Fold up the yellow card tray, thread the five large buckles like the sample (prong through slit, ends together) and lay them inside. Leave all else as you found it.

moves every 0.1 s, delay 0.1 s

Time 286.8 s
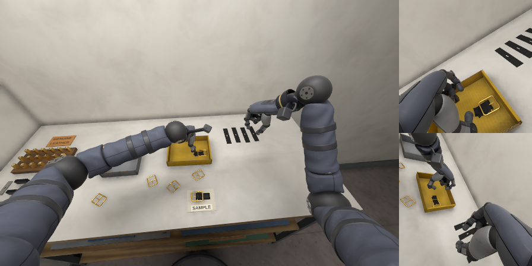C546 R547598348500600500429500570012t515527624i515566626m507543574r490540566l479539560e584608283 L492635361521598500501500400028t516483607i516424608m506457574r490460566l479461559e410590297 E500546

hold
R500500500500501500500
R498500506499505500500e503497502 L497496495500497499500
R496501515499510501500e505493505 L493491487500492497500
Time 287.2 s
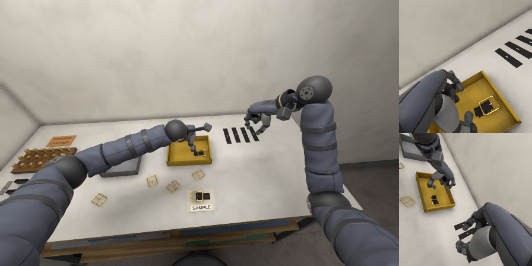C546 R547599348500600500430500571012t515527624i515566626m507543574r490540566l479539560e584608283 L491634360522598500502500400028t516483607i516424608m506457574r490460566l479461559e410589297 E500546

R493510527498515502500e498495506 L486491474501486496500e483504489
R489523538498518502500 L479495462501483495500e478508482
R486531543499518502500 L476499456501482494500e476512477
R486535544499517502500 L475502455501482494500e478513475
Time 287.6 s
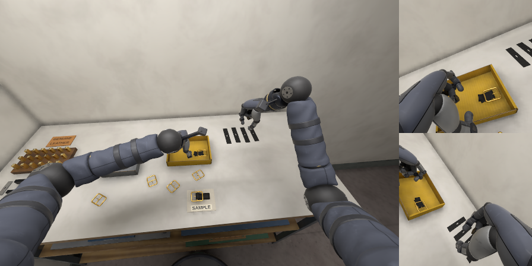C546 R543605361497600497448501585012t515527624i515566626m507543574r490540566l479539560e582606286 L485631348527596507523501403028t516483607i516424608m506457574r490460566l479461559e403591292 E500546

R488537543499517502500 L476505455501483495500e480513474
R489537541500516502500 L476508455501483496500e482514473
R489539539500516503500e481498509 L477511455502483496500e485515472
R489541537500517503500e486494510 L477514456502482496500e487516471
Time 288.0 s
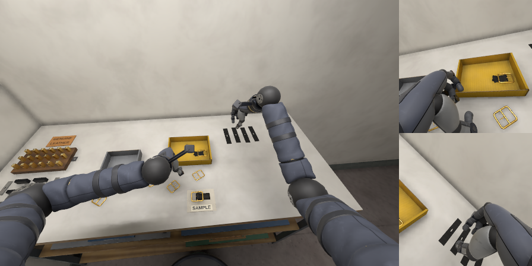C546 R538621379493600496470502595012t515527624i515566626m507543574r490540566l479539560e572606290 L475633329532593517547500412028t516483607i516424608m506457574r490460566l479461559e394597281 E500546

R492536529500515502500e491494508 L482516465502484496500e492515475
R495529518500512501500e496496505 L489516476502487497500
R498517509501507501500e499498502 L495512487501492498500
R500507503
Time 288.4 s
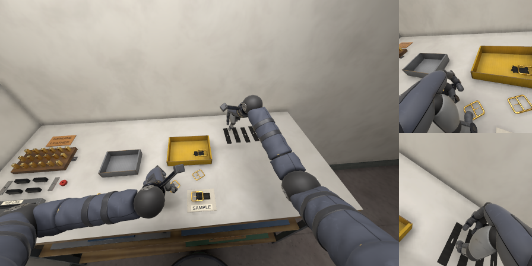C546 R535635390489599496489503599012t515527624i515566626m507543574r490540566l479539560e568603294 L468639316532591528565500424028t516483607i516424608m506457574r490460566l479461559e390603270 E500546

hold
hold
R501515500500501500500 L500515500500496501500
R501530500 L501528499500493500500
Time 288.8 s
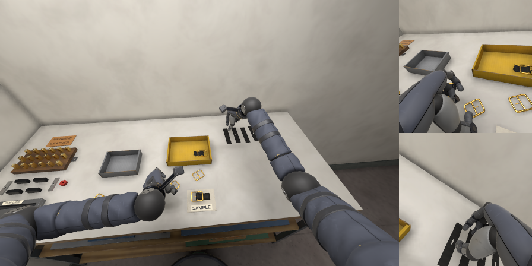C546 R535636390489599498490501600012t515527624i515566626m507543574r490540566l479539560e568604293 L468640316532590528567500425028t516483607i516424608m506457574r490460566l479461559e390604269 E500546

R501533499 L501530499500495500500
R500524500 L501524500500498500500
R500518500 L500518500e501503498
R499513500 L499512499
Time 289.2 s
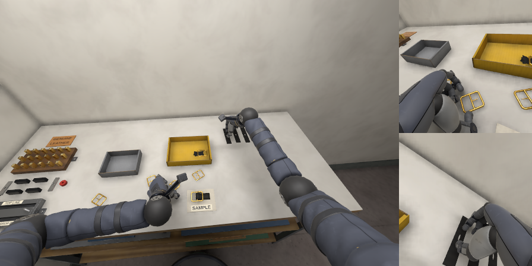C546 R535649390489599497491502600012t515527624i515566626m507543574r490540566l479539560e567606291 L468652316530591530571500430028t516483607i516424608m506457574r490460566l479461559e393609266 E500546

R499509500 L499507500
R500509499 L500505500
R500510499i500501500
hold
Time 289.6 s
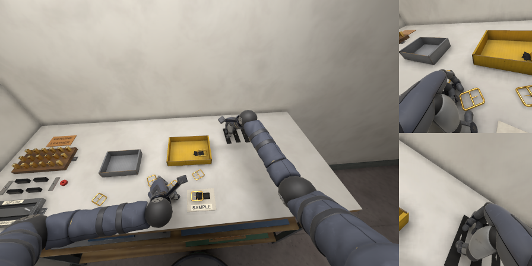C546 R535650391488599499491500600012t515527624i515565625m507543574r490540566l479539560e566607292 L468654316530590531571500430027t517482607i517424607m506457574r490460566l479461559e393609266 E500546

hold
Ri500502500
Rt500504500i500498500 Lt500496500i500504500
Ri500497500 Lt500495500i500505500
R500509501t500504500
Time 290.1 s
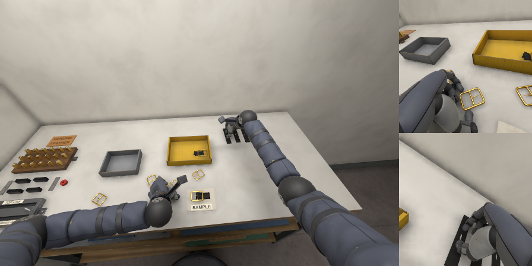C546 R535650391488599499491500600011t515528624i515565625m507543574r490540566l479539560e566607292 L468654316530590530571500430025t517481606i517426607m506457574r490460566l479461559e393609266 E500546

R500510502t500501500i500496500 Li500505500
R500510502i500496500
R500510502t500501500i500496501 Lt499500500i500500501
Ri500496500 Li500501500r500500499
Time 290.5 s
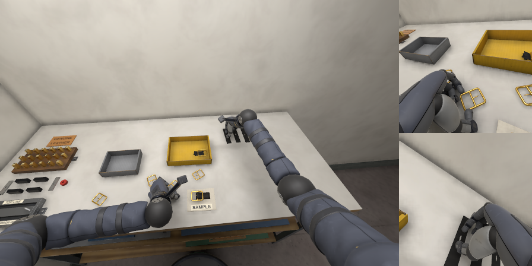C546 R535650392488599498491501600011t515526625i515561625m507543574r490540566l479539560e565606293 L468654316530590530571500430021t518479606i517430607m506457574r490460566l479461559e393609267 E500546

R500510501i501495500 Lt499497499i501504499m500500497r500500497l500500498
Ri501494500 Lt499495499i501505498l501500497
Lm500500497r500500497
Ri501494499 Lt499494498i501507498m500500497r500500497l501499498
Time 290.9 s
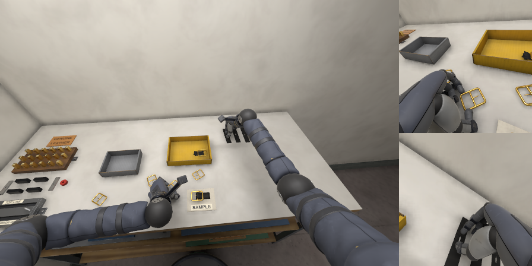C546 R535650393488599499491500600009t515526625i516556626m507543574r490540566l479539560e565605293 L468655316530590530571500430021t518479606i517430607m506457571r490460563l479461557e393609266 E500546

Rt500507499 Lm500500497r500500497l500500498
Rt500511498i501492497m500500498r500501499l500500498 Lm500500497r500500497l500500498
Rt501515496i501490496m500500497r500500497l501500497
Ri501492497m500500497 Lm500500497r500499497l500499498
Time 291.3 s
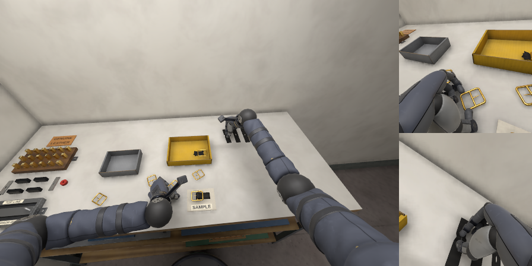C546 R535650393488599498491501600001t515530624i517548624m507543573r490540565l479539559e565605294 L468655316530590530571500430021t518479606i517430607m506457568r491460560l479460554e393610267 E500546

Rm500500497r500500497l501501497
Rm500500497r500500497 Lm500500497l500499498
Rt501510498i501494498m500500497r500500497l500500498 Lm500499498r499499499l500499498
R500508500t501513497i501492497m500500497r500500497l500500498
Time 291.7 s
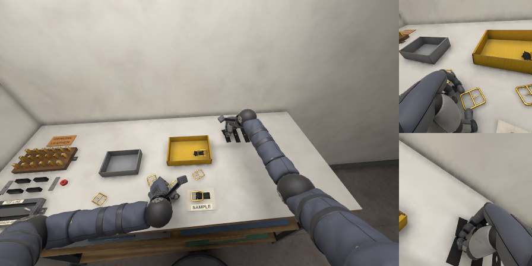C546 R535651393488599498491501600000t515533623i517547624m507543569r490540561l479540555e565605293 L468654316530590530571500430021t518479606i517430607m506457564r491459557l479459552e393610267 E500546

R501508498i502491496m500500497l500500498
R501508497t501514496i502490496m500500497r500501497l500501498 Lm500499499r500499499
R501508496m500500497l500501498
R501507496t501513496m500501498
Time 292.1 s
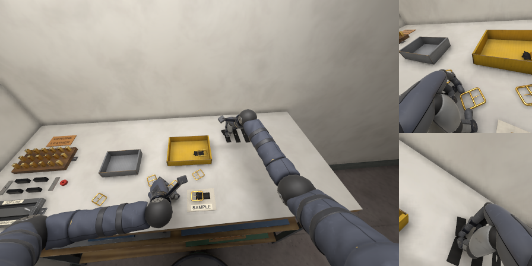C546 R535651392488599498491501600000t515535624i519548624m507543565r490541558l479540553e565606293 L468654316530590530571500430021t518479606i517430607m506455563r490458556l478458551e393609266 E500546

R501507496i501488495r499501499l500501499
Rm500501499l500501499
Rm500501499r500502499
Rt502512497
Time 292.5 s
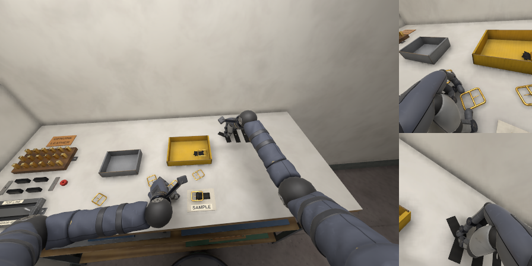C546 R535651390488599498491501600000t515538623i525545624m507544563r490542556l478542551e566607292 L468654316530590530571500430022t518479606i517430607m506455563r490458556l478458551e393609266 E500546

R501506500
hold
Rt502512496i494490495
Rt502510497i494491496m500500501r499500501l500500501
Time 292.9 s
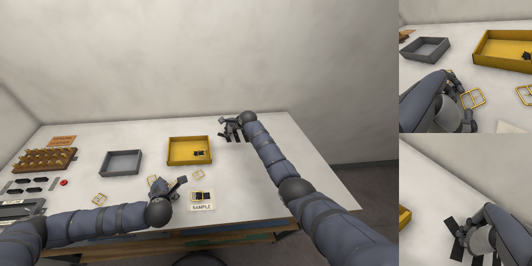C546 R535651390488599498491501600000t514540623i525545624m507545563r490543556l478542551e566607291 L468654316530590530571500430022t518479606i517430607m506455563r490458556l478458551e393609266 E500546

R501506500t502503499i493501499m500499505r500498503
R502506499t502496501i493511501m500499509r500498505l501498504
R502506498t505493502i497512501m500501507r500498508l501497507
R502506498t506492503i497513501m500500506
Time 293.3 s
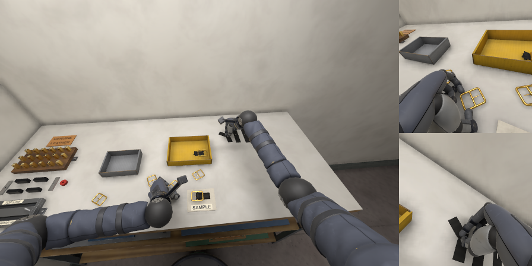C546 R535651390488599498491501600000t510540622i517551624m507544570r490541560l479540554e566607291 L468654316530590530571500430022t518479606i517430607m506455563r490458556l478458551e394609266 E500546

R501507498t505492502i497511501r500500504
R501507498t504493502i498509501r500500502l500500502
Rt503492502i498507501
hold
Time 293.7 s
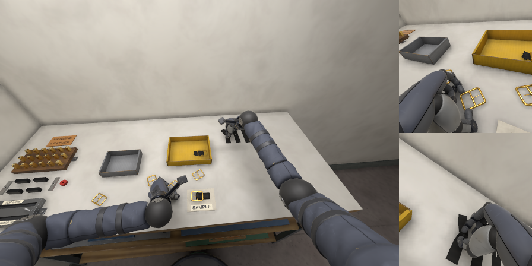C546 R535650390489599498491501600002t516536624i516560625m507544574r490540566l479539559e567608291 L468654316530590530571500430022t518479606i517430607m506455563r490458556l478458551e393609266 E500546

Rt500501500i499500500
Rt499508497i501493498m500500498r500501498l500501498
R500501502500500500500t500514495i502488496m500500497r500500497l501500497
R500501502m500500497r500500497l501501497
Rt500507498m500500497r500500497l501501497
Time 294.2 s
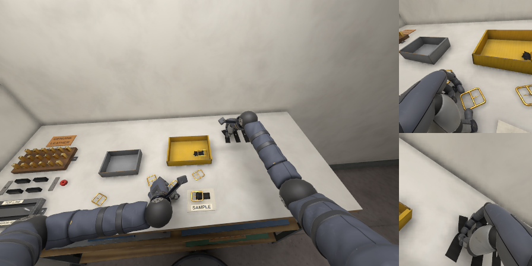C546 R535650390489599498491500600000t516541622i516556623m507544571r490540564l479539557e567608290 L468654316530590530571500430022t518479606i517430607m506455563r490458556l478458551e393609266 E500546

Rm500500497r500500497
Rm500500497r500500497l500500498
Rt500507498i501493498l500500498
R500503500499500500500t500503499i501496499r500500499l500500499
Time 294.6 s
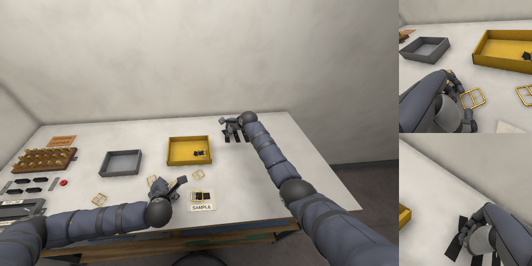C546 R535650390489599499491500600000t516542622i516556623m507544568r490540560l479540554e567608290 L468654316530590530571500430022t518479606i517430607m506455563r490458556l478458551e393609266 E500546

R500505499t499493501i500504501m499499503r500500502l500500502
R500506499t499485502i499511502m499499505l500500504
Rt498484502i498513502m500500505r500501504l500499503
Rt499484502i498513502r500501504l500500502
Rt499487501i498512501m500500502r500500502l500500502
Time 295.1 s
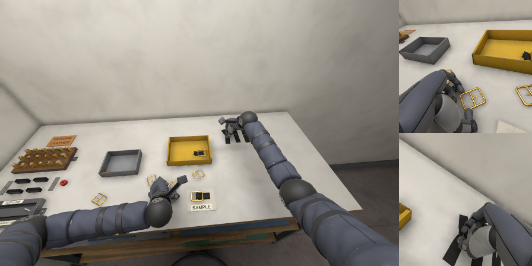C546 R535651390488599499491500600004t516533623i516561624m506543572r490540562l478540557e567608291 L468655316530590530571500430022t518479606i517430607m506455563r490458556l478458551e393609266 E500546

Rt499488501i498511501r500500502
Rt499488501i498511501r500499501
Ri499510502
Rt499491502l501499501
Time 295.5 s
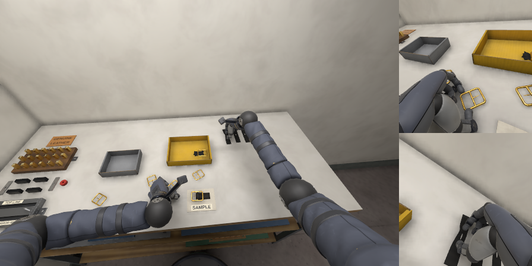C546 R535651390488599499491500600013t515527623i515566624m506543574r490541566l478540559e567608291 L468654316530590530571500430022t518479606i517430607m506455563r490458556l478458551e393609266 E500546

Rt500503500i500499500m500500499l501499500
R500507501t501513498i501491498m500500497r500500497l500500498
Rt502518496i502487496l501500497
Rt501514497m500500497r500500497
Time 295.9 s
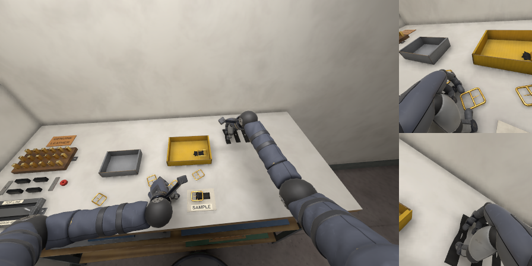C546 R535650390488599498491501600013t515527624i516565624m506543573r490540565l479539559e567608291 L468654316530590530571500430022t518479606i517430607m506455563r490458556l478458551e393609266 E500546

Rt500505499i500498500m500500497r500500497l501501498
Rt499498501i499504502m500500497r500500497l500500498
Rt499495502i499505502m500500497r500500497l500500498
Ri499505502m500500497r500501498l500500498
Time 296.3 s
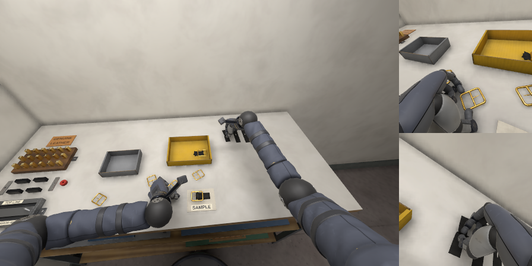C546 R535651390488599498491501600000t517539621i517556622m506544569r490540561l479540555e566608291 L468654316530590530571500430022t518479606i517430607m506455563r490458556l478458551e393609266 E500546

Rt499498501i499502501
Rt499499501m500501498r499501499l500501499
R501504500t499500501i500500501m500501498r499501498l500501499
Rm500501498l500501499
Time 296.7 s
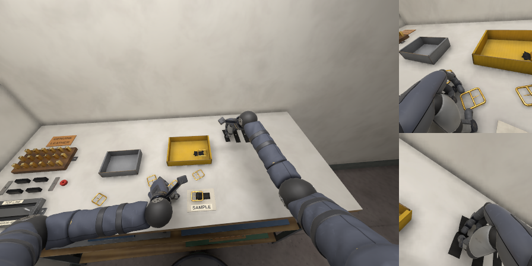C546 R535651390488599498491501600000t516538622i516557623m507544566r490541559l479540553e566608291 L468654316530590530571500430022t518479606i517430607m506455563r490458556l478458551e393609266 E500546

R501504500t499500500i500499500l500501499
Rt499501500i500499500r500501499
hold
Ri500499500r500501499l500500499
Rt499501500
Rt499504499i500497499m500500499
R500503500t500504499i501496499
R500502500t500504499r500501499
hold
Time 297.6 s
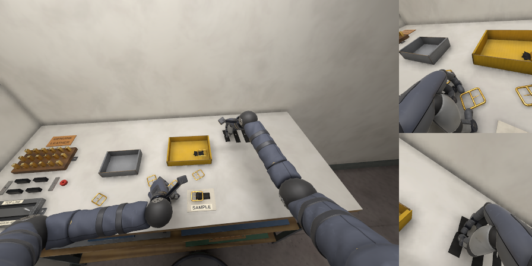C546 R535651390488599498491501600000t516540622i517555623m507545563r490543556l478541551e566608291 L468654316530590530571500430022t518479606i517430607m506455563r490458556l478458551e393609266 E500546

R500501501i500496499
R500500501
R500499500
Rt500505499
R500499501i501496499
hold
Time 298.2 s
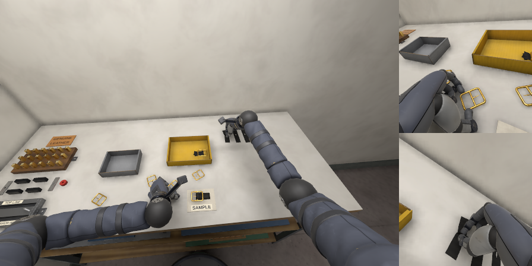C546 R535650389489599498491501600000t516540623i517555623m507545563r490543556l478541551e567608290 L468654316530590530571500430022t518479606i517430607m506455563r490458556l478458551e393609266 E500546

R500500501t500505498i501495498
Rt500506498i501494498
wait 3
R500501501
hold
R500501501
hold
hold
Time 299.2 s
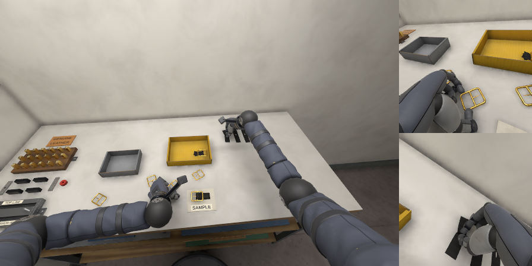C546 R535650390489599498491501600000t516540623i517555624m507545563r490543556l478541551e567608291 L468654316530590530571500430022t518479606i517430607m506455563r490458556l478458551e393609266 E500546

R500499501
R500497501
R500495500 L500501501
R500494500 L500499501
R500492500 L500495501
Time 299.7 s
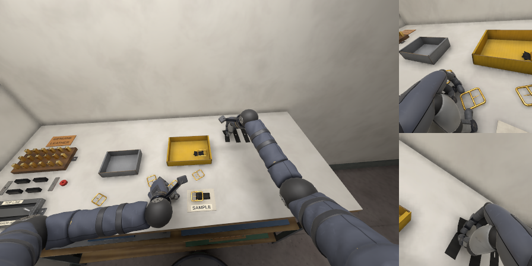C546 R535649389489599498491501600000t516540623i517555624m507545563r490543556l478541551e567607290 L468654316530591530571500430022t518479607i517430608m506455563r490458556l478458551e393609266 E500546

R500489500 L500491501t500496499i501506498r500499499
R500487500 L500486500t500498499i501505498r500499500
R500486500 L500483499i500504499m500501502r500500502l500500501
R500485500 L500480499m500501503l500501502
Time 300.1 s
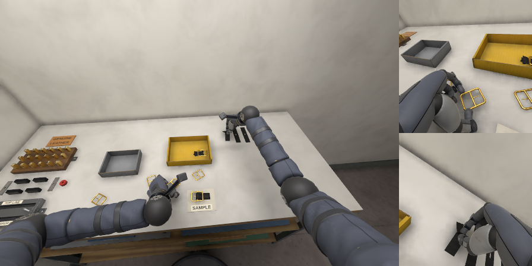C546 R535644389488599498491501600000t516540623i517555624m507545563r490543556l478541551e568607291 L468650316530591530571500430021t518478607i517430608m506455563r490457556l478458551e393609266 E500546

R500486500 L500480500m500501503r500501502l501501502
R500491500 L500487500m500500502r500501502l501501502e500496506
L500495500
hold
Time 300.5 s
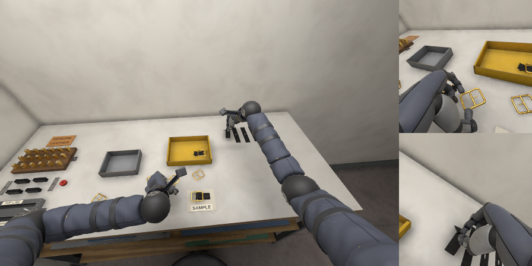C546 R535639389488599498491501600000t516540623i517555624m507545563r490543556l478541551e568605292 L468643316530591530571500430021t518478607i517429608m506456566r490459559l479460553e393608268 E500546

hold
hold
L500500500
hold
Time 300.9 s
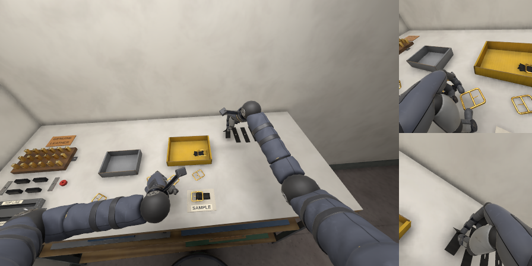C546 R535639389489599498491501600000t516540623i517555624m507545563r490543556l478541551e568605292 L468643316530591530571500430021t518478607i517429608m506456566r490459560l479460554e393607268 E500546

R500500499
hold
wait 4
R499487498501496500500 L500490502500503500500
R497473496503492499500 L500478506500507500500
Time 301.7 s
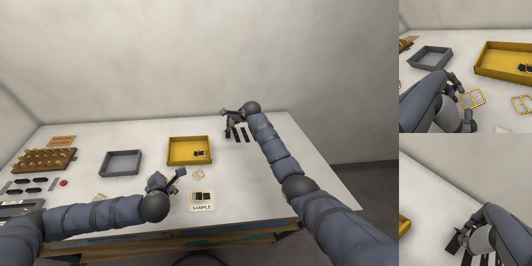C546 R535639389489599498490501600000t516540623i517555624m507545563r490543556l478541551e568606292 L468643316530591530571500429021t518478607i517429608m506456566r490459560l479460554e393607268 E500546

R493457493505487500500 L501466513500510500500
R489448488506482500500 L502459519500513499500e488475516
R486444484507480500500 L502457524500515499500e487470517
R483445482506480501500 L502457526500515499500e489470516
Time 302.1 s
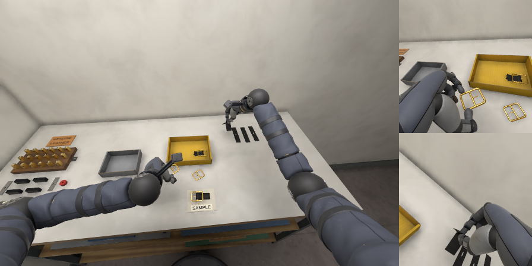C546 R532619385489599504469493595000t516540623i517555624m507545563r490543556l478541551e572603293 L469628322535590524558499419021t518478607i517429608m506456566r490459560l479460554e389600273 E500546

R482446481506479502500 L503458528500514499500
R481446480507479503500 L504459529500514499500
R480448479507479503500 L505460529500515499500
R478449479506479503500 L505460529501515499500
